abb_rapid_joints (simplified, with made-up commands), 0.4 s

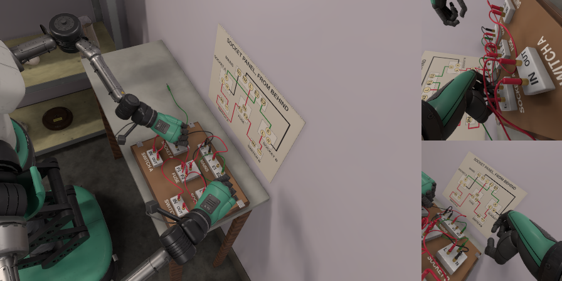R joints 145 100 -121 108 114 -32 -29, 567 -392 170, 53 24 -81, 74 34 58, 5, tips 17 32 106, 18 62 108, 6 44 75, -10 40 66, -21 39 59. L joints 111 16 -102 100 37 -48 29, 588 -124 65, 64 10 -76, -32 94 -15, 0, tips 15 -38 105, 19 -56 110, 7 -45 63, -10 -43 56, -22 -42 51. Torso joints 152. Base. Camera 312 -644 900, 35 46 -82, 87 -48 10
T_ROB_R: MoveAbsJ [145.2,100.2,-121.5,108.3,114.4,-31.6,-29.0], v10, fine, tool0;
T_ROB_R: g_MoveTo 5.2;
T_ROB_R: Set_thumb [17.4,32.3,106.1];
T_ROB_R: Set_index [18.1,61.5,107.6];
T_ROB_R: Set_middle [6.3,43.5,74.6];
T_ROB_R: Set_ring [-10.3,40.3,66.1];
T_ROB_R: Set_little [-21.2,39.2,59.4];
T_ROB_L: MoveAbsJ [111.3,16.3,-102.0,99.7,37.5,-48.5,28.5], v10, fine, tool0;
T_ROB_L: g_MoveTo 0.0;
T_ROB_L: Set_thumb [15.1,-38.3,105.1];
T_ROB_L: Set_index [19.2,-55.7,109.5];
T_ROB_L: Set_middle [6.7,-44.7,63.1];
T_ROB_L: Set_ring [-9.9,-42.7,56.4];
T_ROB_L: Set_little [-21.9,-41.9,51.2];
Set_torso [151.6];
Set_base [0.0,0.0,0.0];

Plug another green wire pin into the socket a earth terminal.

T_ROB_R: g_MoveTo 4.8;
T_ROB_R: Set_thumb [17.4,32.2,106.0];
T_ROB_R: Set_index [18.0,61.6,107.6];
T_ROB_R: Set_middle [6.2,44.4,74.2];
T_ROB_R: Set_ring [-10.4,40.5,66.5];
T_ROB_R: Set_little [-21.7,39.2,59.0];
T_ROB_L: MoveAbsJ [112.8,17.3,-99.9,98.9,46.9,-46.3,24.7], v40, fine, tool0;
T_ROB_L: g_MoveTo 6.8;
T_ROB_L: Set_thumb [17.7,-31.8,107.2];
T_ROB_L: Set_index [18.1,-62.2,107.5];
T_ROB_L: Set_middle [5.7,-43.5,73.9];
T_ROB_L: Set_ring [-9.8,-40.2,65.3];
T_ROB_L: Set_little [-21.0,-40.3,55.8];
Set_base [0.0,0.2,0.0];
